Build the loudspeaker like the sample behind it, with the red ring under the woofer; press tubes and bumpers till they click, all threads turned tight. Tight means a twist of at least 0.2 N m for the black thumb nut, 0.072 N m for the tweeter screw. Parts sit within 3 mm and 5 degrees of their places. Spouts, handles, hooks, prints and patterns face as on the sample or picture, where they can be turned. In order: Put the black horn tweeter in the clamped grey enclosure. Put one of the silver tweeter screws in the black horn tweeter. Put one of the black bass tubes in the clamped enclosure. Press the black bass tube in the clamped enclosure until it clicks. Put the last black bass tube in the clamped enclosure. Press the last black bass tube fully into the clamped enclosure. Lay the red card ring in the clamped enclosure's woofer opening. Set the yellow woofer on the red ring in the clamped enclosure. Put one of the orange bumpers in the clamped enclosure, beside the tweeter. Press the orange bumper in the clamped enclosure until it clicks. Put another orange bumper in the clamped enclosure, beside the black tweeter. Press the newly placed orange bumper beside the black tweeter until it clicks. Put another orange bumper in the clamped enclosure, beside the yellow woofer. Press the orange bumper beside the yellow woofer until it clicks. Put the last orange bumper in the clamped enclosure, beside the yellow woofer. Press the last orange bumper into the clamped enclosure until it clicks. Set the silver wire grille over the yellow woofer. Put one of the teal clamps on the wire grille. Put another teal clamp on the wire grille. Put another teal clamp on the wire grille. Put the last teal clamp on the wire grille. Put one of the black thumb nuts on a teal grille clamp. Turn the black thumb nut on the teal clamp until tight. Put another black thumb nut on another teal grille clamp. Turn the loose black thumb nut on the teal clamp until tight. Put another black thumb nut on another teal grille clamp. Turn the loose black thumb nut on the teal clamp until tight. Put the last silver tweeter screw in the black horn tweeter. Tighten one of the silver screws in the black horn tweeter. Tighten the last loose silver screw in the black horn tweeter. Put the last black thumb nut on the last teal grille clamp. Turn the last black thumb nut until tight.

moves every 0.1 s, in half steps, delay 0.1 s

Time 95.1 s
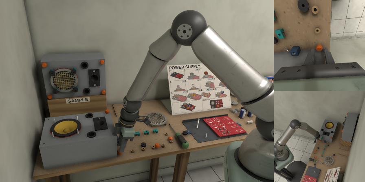C527 R488659425480598494528500404029e540523405

R497526500
R500518500
hold
hold
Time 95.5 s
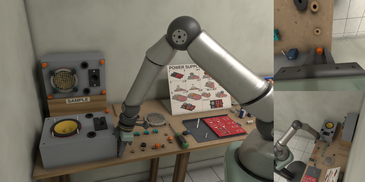C527 R488664425480598494528500404029e538527406

hold
R500500500501500501470
hold
R500500500500500500500
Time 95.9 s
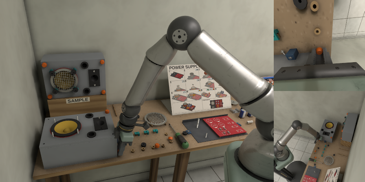C527 R488664424480598494528500404020e538527407

hold
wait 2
R500486500
R500468500
R500442500
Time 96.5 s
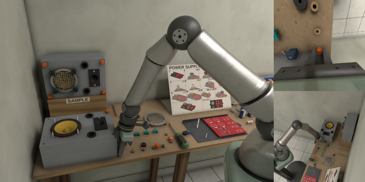C527 R488662425480598494528500404020e539525405

R500420500
R500404500
R499400499
R487408495499490499500
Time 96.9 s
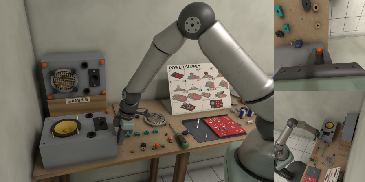C527 R488643424480598494528500404020e547513396

R476422492499480499500
R466460490500478500500
R472496493500480500500
R483516497500488500500
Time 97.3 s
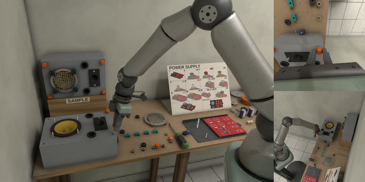C527 R483630423481598492541500409020e549511393

R496518498
R499510499
hold
hold
